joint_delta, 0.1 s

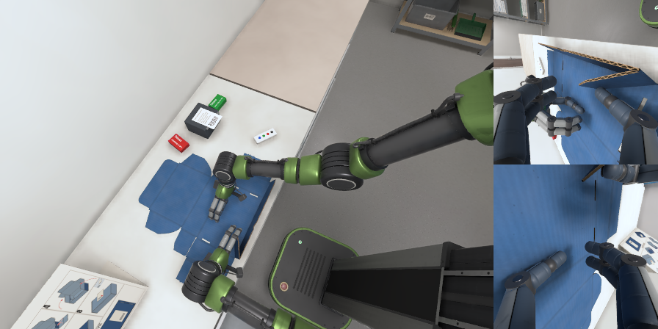R joints -14 18 58 10 -73 -80, 539 17 32, 0 76 -65, -2 65 76, 26, tips 0 -22 145, 12 21 147, -12 21 147. L joints -2 -2 88 16 -86 -90, 439 65 78, -1 -83 -56, 1 56 -83, 53, tips 0 36 145, 12 -34 147, -12 -34 147. Torso joints 805. Base. Camera 323 132 903, 21 -37 -91, -90 -43 -4

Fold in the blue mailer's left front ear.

R500503476505512496531t500469502i500500500m500500500 L479479512503513517499t500500500i500500500m500500500 T499 B500500500
